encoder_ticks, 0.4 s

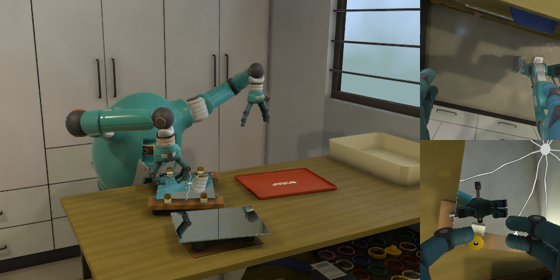R joints 123 70 -78 85 -68 93 152, 565 -211 99, -8 15 -98, 33 94 12, 34, tips 0 -26 130, 12 25 131, -12 25 131. L joints 127 137 -70 127 -61 109 -66, 270 450 171, -1 0 -100, 0 -100 0, 126, tips 0 75 145, 12 -74 147, -12 -74 147. Torso joints 341. Base. Camera 1816 -1011 640, -76 59 -26, 61 79 0
3448,2845,1158,3009,1275,3101,3780,34,0,-26,130,12,25,131,-12,25,131,3498,3603,1252,3490,1352,3292,1293,126,0,75,145,12,-74,147,-12,-74,147,341,0,0,2048

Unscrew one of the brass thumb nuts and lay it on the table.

3544,2838,1043,2984,1265,3094,3792,34,0,-26,129,12,25,131,-12,25,131,3499,3603,1253,3489,1353,3293,1293,126,0,75,145,12,-74,147,-12,-74,147,340,0,0,2048
